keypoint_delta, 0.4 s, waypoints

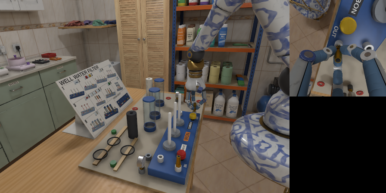R 226 414 784, 4 100 -6, -85 6 53, 7, tips 0 -11 146, 12 6 146, -8 5 145. Base. Camera 1308, -2 41 91, 100 4 0

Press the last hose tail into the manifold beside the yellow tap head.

R500515500496501503504500498t500519489i478486484m521487484 B500500500
